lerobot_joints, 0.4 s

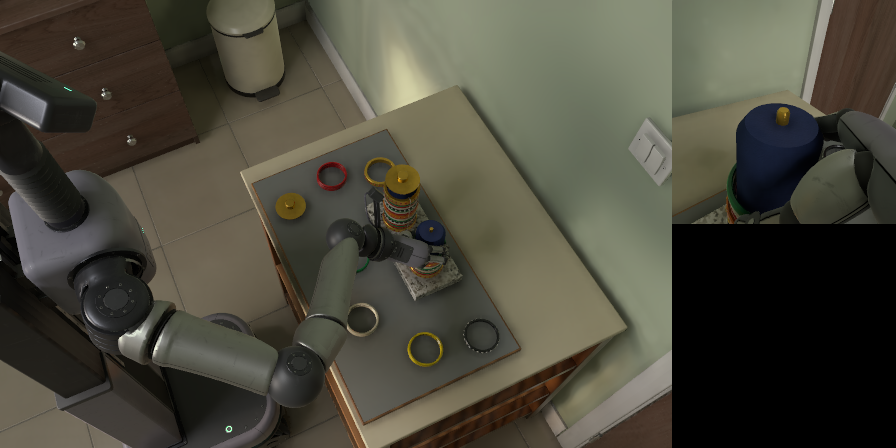R joints 77 46 83 101 18 70 -32, 619 -142 930, 60 31 -74, 53 -85 7, 62, tips 13 2 104, 20 75 106, 6 79 105, -8 34 53. Torso joints 802. Base. Camera 272 -633 2117, 15 45 -88, 92 -39 -5
{"j1.pos": 77.3, "j2.pos": 46.0, "j3.pos": 82.6, "j4.pos": 101.0, "j5.pos": 18.3, "j6.pos": 70.2, "j7.pos": -32.2, "grip.pos": 77, "thumb_x.pos": 12.8, "thumb_y.pos": 1.8, "thumb_z.pos": 104.1, "index_x.pos": 20.2, "index_y.pos": 74.8, "index_z.pos": 105.5, "middle_x.pos": 5.7, "middle_y.pos": 78.7, "middle_z.pos": 105.2, "ring_x.pos": -8.3, "ring_y.pos": 34.1, "ring_z.pos": 53.4, "t1.pos": 802.2, "forward.pos": 0.0, "left.pos": 0.0, "turn_left.pos": 0.0}

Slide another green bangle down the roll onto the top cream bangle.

{"j1.pos": 77.3, "j2.pos": 46.0, "j3.pos": 82.5, "j4.pos": 100.9, "j5.pos": 18.3, "j6.pos": 70.1, "j7.pos": -32.3, "grip.pos": 75, "thumb_x.pos": 12.8, "thumb_y.pos": 2.9, "thumb_z.pos": 104.1, "index_x.pos": 20.1, "index_y.pos": 74.2, "index_z.pos": 105.5, "middle_x.pos": 5.7, "middle_y.pos": 77.7, "middle_z.pos": 105.2, "ring_x.pos": -8.3, "ring_y.pos": 34.1, "ring_z.pos": 53.3, "t1.pos": 802.2, "forward.pos": 0.0, "left.pos": -0.1, "turn_left.pos": 0.0}
